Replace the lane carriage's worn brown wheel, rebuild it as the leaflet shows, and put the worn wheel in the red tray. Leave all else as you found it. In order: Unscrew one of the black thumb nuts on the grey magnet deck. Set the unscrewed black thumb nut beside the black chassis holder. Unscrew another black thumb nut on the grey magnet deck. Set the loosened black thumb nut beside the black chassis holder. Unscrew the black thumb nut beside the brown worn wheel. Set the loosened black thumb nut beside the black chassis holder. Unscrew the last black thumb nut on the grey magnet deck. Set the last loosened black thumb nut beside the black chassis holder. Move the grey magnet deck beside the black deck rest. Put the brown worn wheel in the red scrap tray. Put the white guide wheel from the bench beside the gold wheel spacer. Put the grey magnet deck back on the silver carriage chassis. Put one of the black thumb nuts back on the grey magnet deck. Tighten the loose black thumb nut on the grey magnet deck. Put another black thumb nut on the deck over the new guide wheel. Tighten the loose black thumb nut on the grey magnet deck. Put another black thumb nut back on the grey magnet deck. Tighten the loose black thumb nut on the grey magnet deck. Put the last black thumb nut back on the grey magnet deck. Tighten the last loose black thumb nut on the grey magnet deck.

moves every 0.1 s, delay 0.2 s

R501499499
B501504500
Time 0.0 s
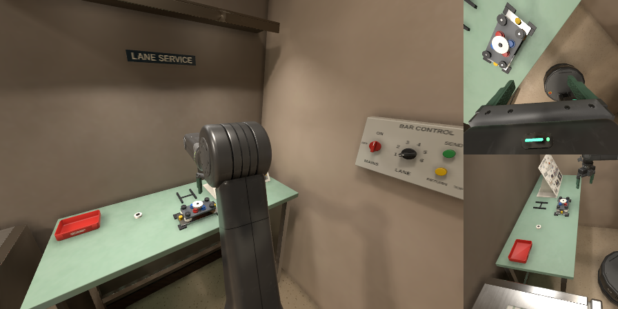C521 R481604410500600500596500471110e499526321

B504513500
B507525500
B510537500
B513548501
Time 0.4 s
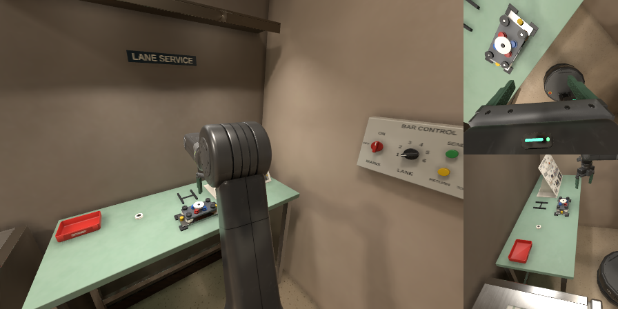C520 R481602413500600500596500472110e499524325

B515555501
B516559500
B517560500
B516558501
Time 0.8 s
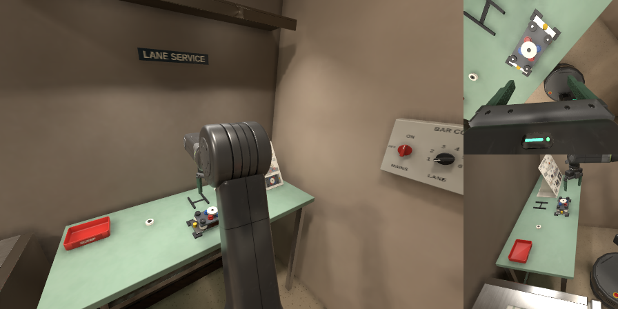C520 R475606413500600500596500472110e494527325

B515554501
B513547500
B510537500
B507525500
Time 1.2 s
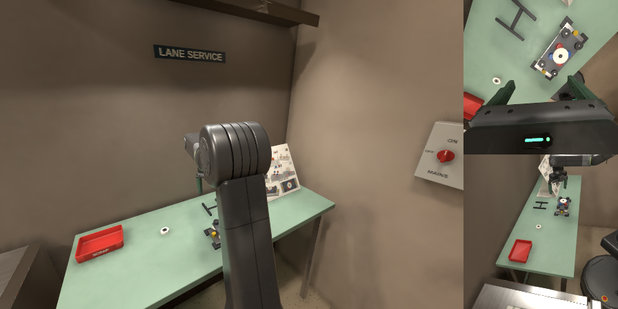C521 R477608411500600500596500472110e496529322

B504513500
hold
hold
hold
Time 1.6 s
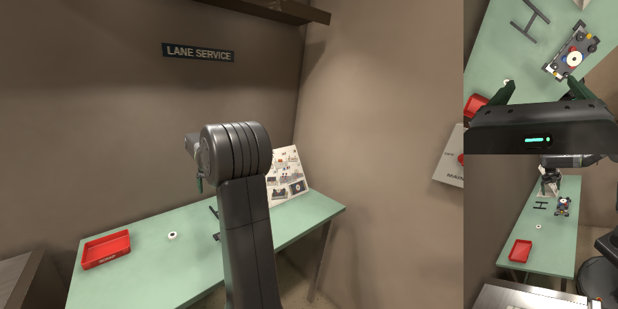C521 R482605410500600500596500471110e500526321

hold
hold
hold
R502499499500502500460
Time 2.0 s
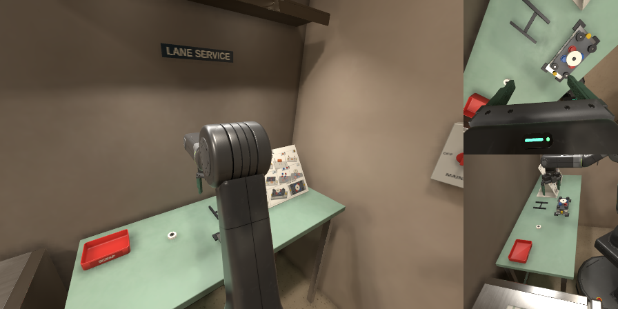C521 R481605411500600500596500471110e500526322

R506501498500511500460
R513503498501522500460
R520504497501535500500
R526505496500545501460
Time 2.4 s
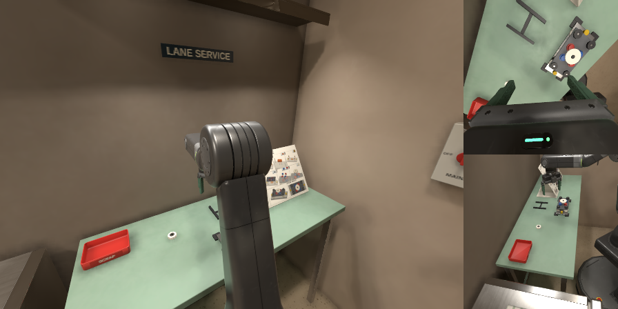C521 R484606410500600500589500455108e501526322

R528506496500549501460
R528506497500550500463
R528506496500550500500
R528506496500550500500
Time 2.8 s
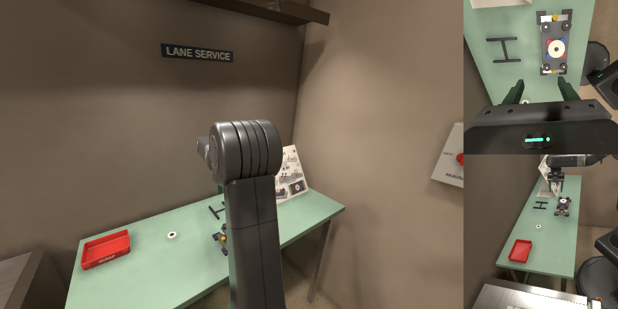C521 R495609409500600500538500407061e504525320

R526507496500550500500
R523509497500550500500
R516514498500551499500
R508517498500549499500
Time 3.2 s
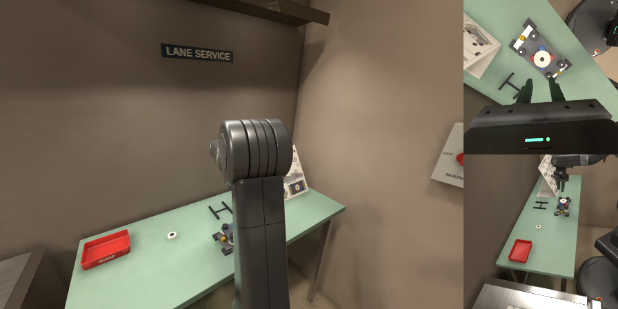C521 R506612408499600500463500407033e508524320

R503516499500539500500
R501512499500528500500
R500506499500516500500
hold
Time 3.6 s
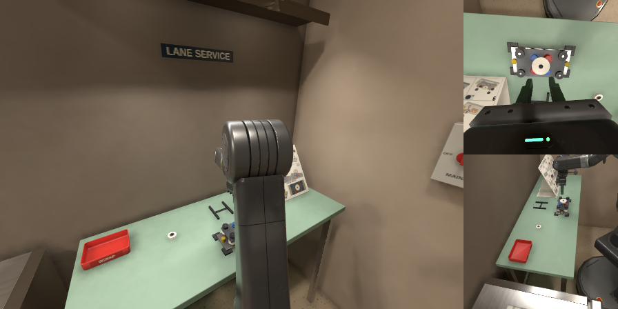C521 R508619408500600500417500444033e508525322

hold
hold
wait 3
R501499498
hold
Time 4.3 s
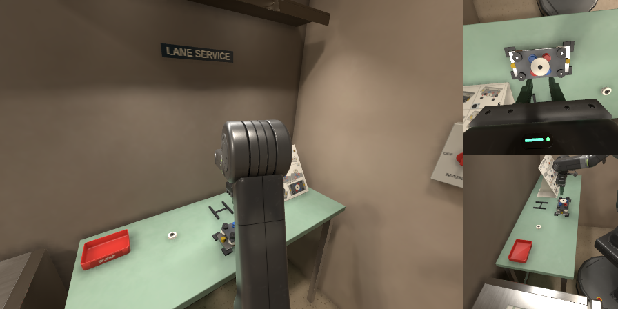C521 R508620408500600500414500448033e508525322

hold
hold
R506506505501502500500
R513513512501504500500
R520521521500506500500
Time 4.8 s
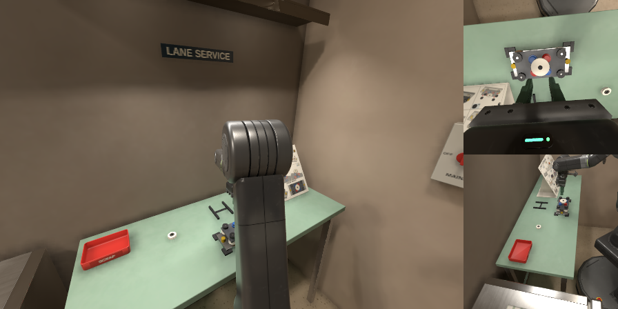C521 R508620408500600500414500448033e508526323

R523527525500508500500
R519532520500509500500
R512533511500509500500
R505526505501508500500
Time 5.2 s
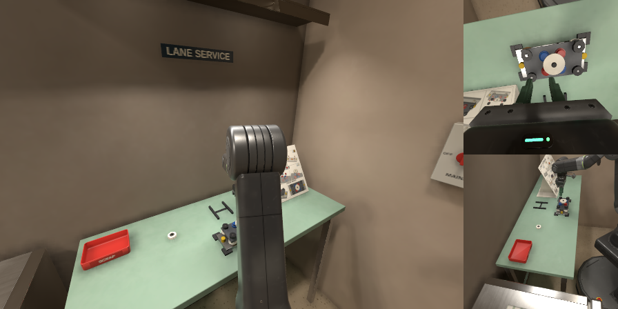C521 R517630417500600500409500458033e510531335

R502516501501506500467
R501506498
R501501498500501500500
R500499499
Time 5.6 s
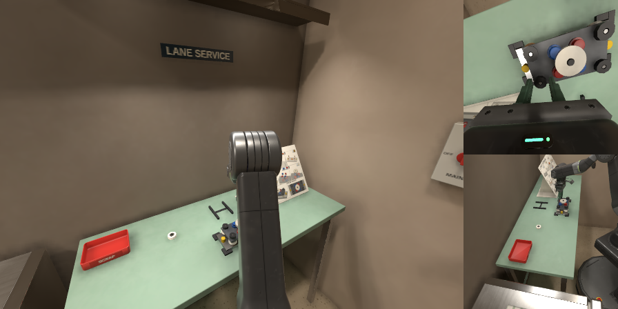C521 R519639417500600500405500468033e510533338

hold
hold
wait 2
R500499499500476500500
R500499499500451500500
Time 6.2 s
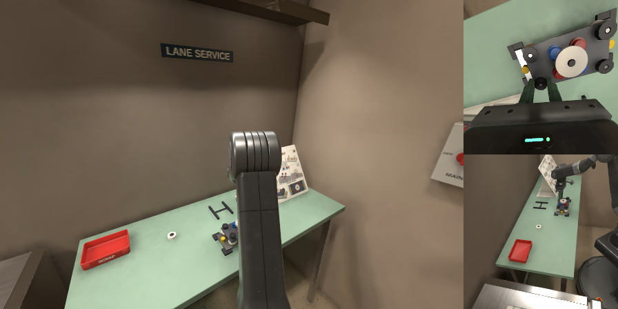C521 R519639417500600500405500468025e510533338

R500499499500441500500
R500499499501440500500
R499499499501441500500
R499499498500441499500
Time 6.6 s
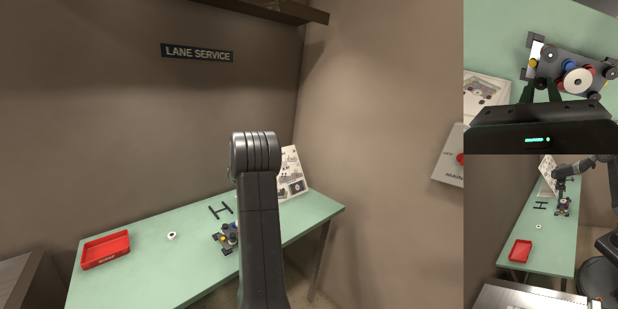C521 R520639418500600500458500409025e510533338

R499499498500441499500
R499499498500441500500
R499499498500441500500
R499499497500441500500
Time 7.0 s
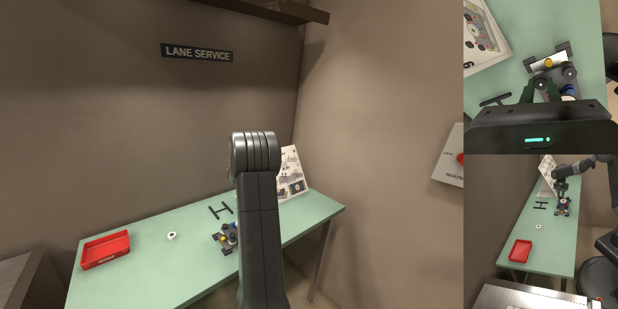C521 R520639418500600500544500410025e510533338

R499499497500441500500
R499499497499441500500
R500499497499441500500
R500499497499441500500
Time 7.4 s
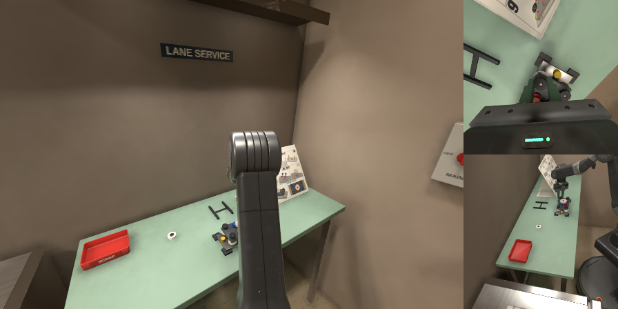C521 R519639418500600501598500478025e510533338

R500499497500441499500
R501499497500441499500
R501499497500441499500
R501499497500441499500
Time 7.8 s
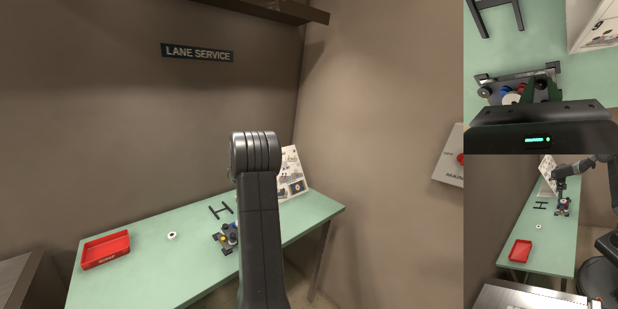C521 R519639418499600501578500563025e510533338

R501499498500441499500
R502499498500441499500
R502499498501441499500
R502499499501441499500
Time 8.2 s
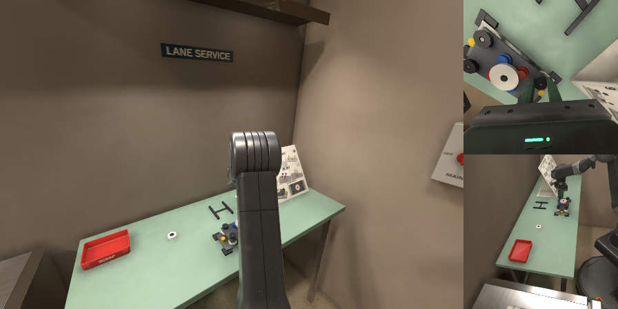C521 R519639418499600500500500600025e510533338

R502499499501441499500
R502499499501441499500
R501499499501441499500
R501499500500445500510
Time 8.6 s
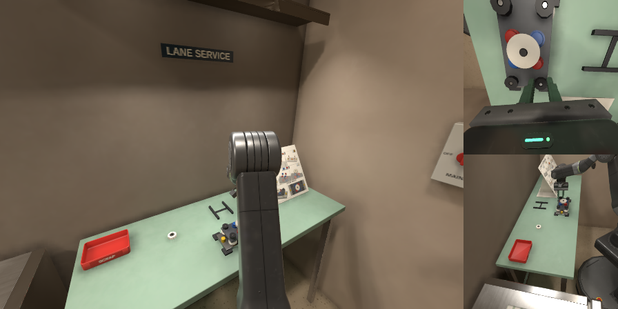C521 R519640419500600500422500562025e510534340

R501499500500465500508
R501499500501486500500
hold
hold
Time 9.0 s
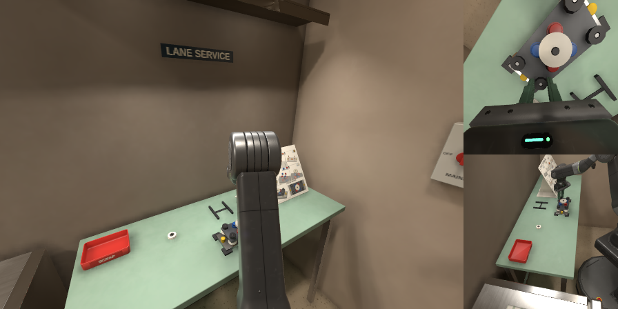C521 R519640419500600500401500513035e510534340

hold
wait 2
R500499499500525500500
R500499499500550500500
R500499499500558500500
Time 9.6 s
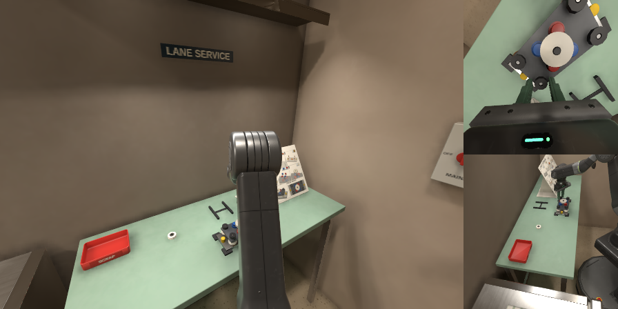C521 R519639418500600500402500518033e510533338

R501499499500559500500
R501500499500559500500
R500500499500559500500
R500499499500559500500
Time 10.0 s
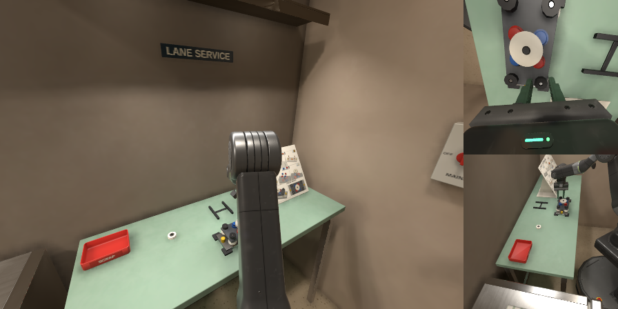C521 R519639418500600500451500587033e510533338

R500499499500559500500
R500499499500559500500
R500499499500559501500
R501499499500559501500
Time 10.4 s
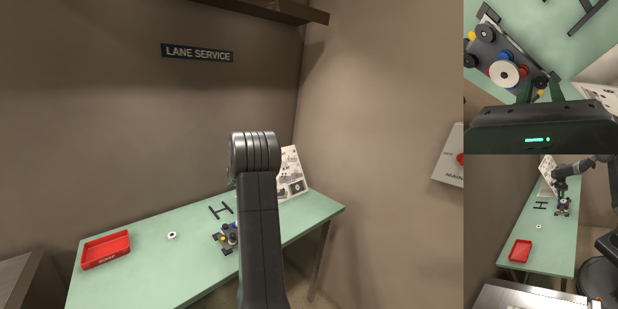C521 R519639418500600500537500593033e510533338

R501499499500559500500
R500500499500559500500
R500500499500559500500
R500499499500559500500
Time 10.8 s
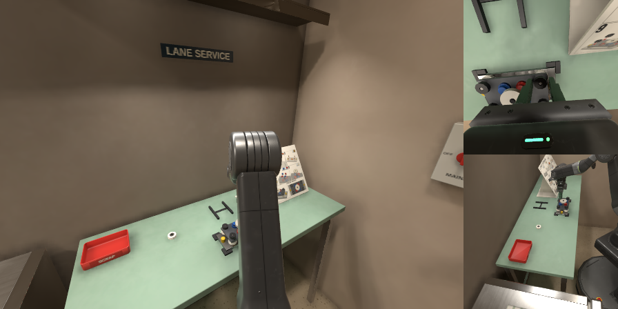C521 R519639418500600500596500529033e510533338

R500499499500559500500
R500499499501559500500
R501499499501559500500
R500499499500559501500
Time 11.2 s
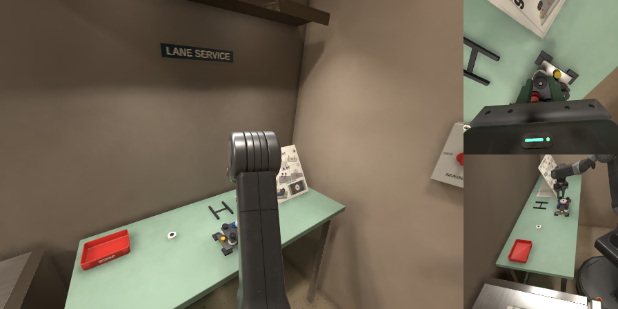C521 R519639418500600500582500443033e510533338

R500499499500559501500
R500500499500559500500
R501499499500559500500
R501499499500559500500
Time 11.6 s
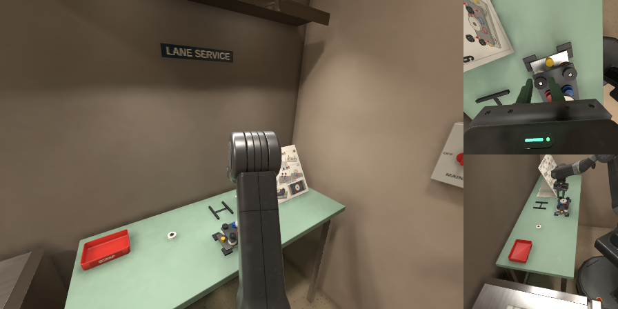C521 R519639418500600500507500400033e510533338

R500499499501559500467
R500500499501559500500
R500499499500555500500
R500499499500534500500
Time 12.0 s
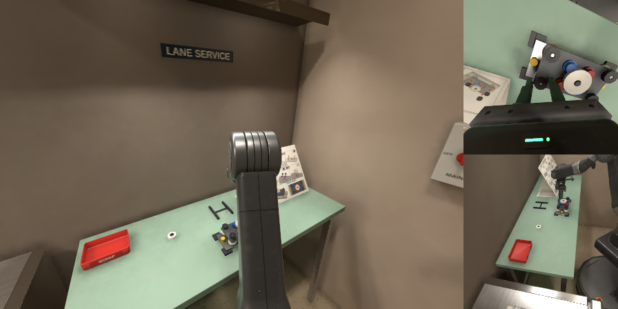C521 R519639418500600500427500432033e510533338

R500499499500507500500
R500499499500476500500
R500499499500453500500
R500499499500443500500
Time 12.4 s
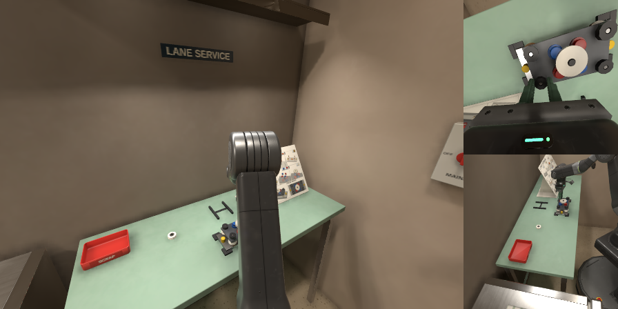C521 R519639418500600500408500460025e510533338

R500499499500441500500
R500499499500441500500
R500499499500441500500
R500499499500441500500
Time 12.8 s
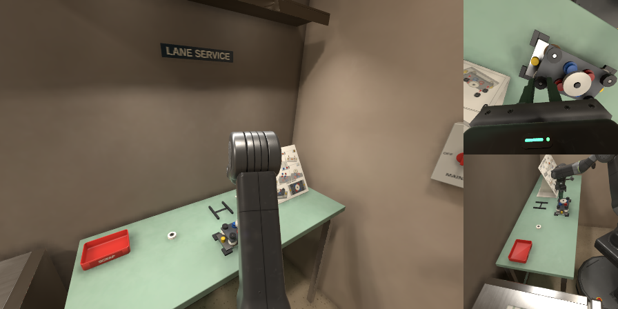C521 R519639418500600500470500405025e510533338

R500499499500442500500
R500499499500442500500
R500499498500441500500
R500499498500441500500
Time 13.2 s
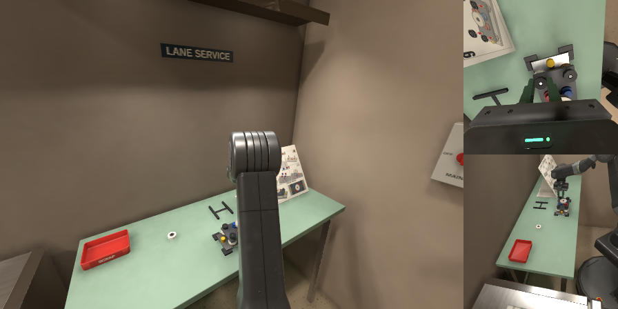C521 R519639418500600500555500416025e510533338

R500499498500441500500
R500499498500441500500
R500499498500441499500
R500499498500441499500
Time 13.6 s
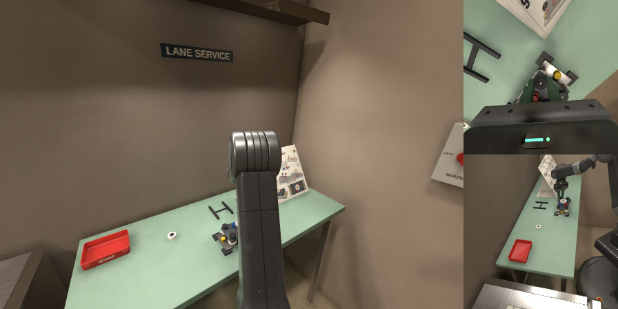C521 R519639418500600500600500490025e510533338

R500499499500441500500
R500499499500442500500
R500499499500442499500
R500499499500441500500
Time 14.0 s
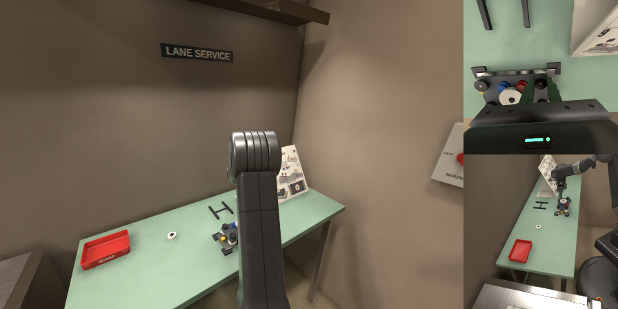C521 R519639418500600500570500571024e510533338

R500499499500441500500
R500499498500441500500
R500499498500441500500
R500499498500441500500
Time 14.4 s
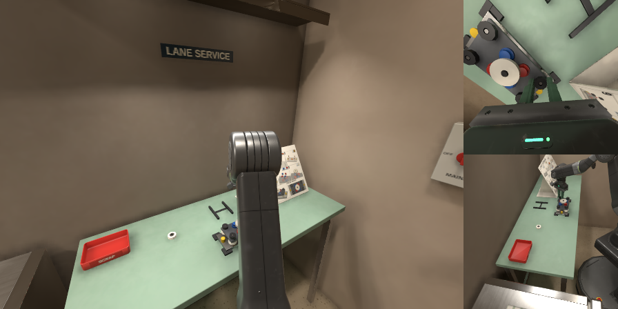C521 R519639418500600500489500599024e510533338

R500499498500441499500
R500499498500441500500
R501499499500445500510
R501499499500465500509
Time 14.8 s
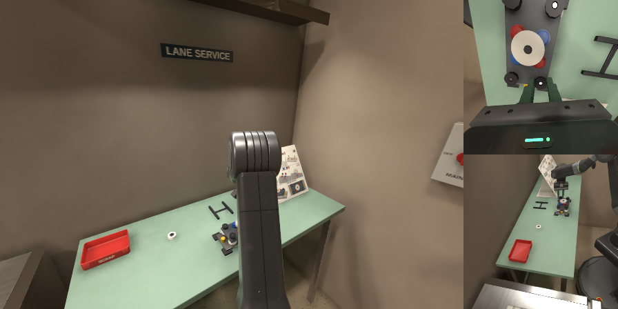C521 R519638417501600500415500553024e510533338

R500499499500487500500
hold
hold
R501499499500500500500
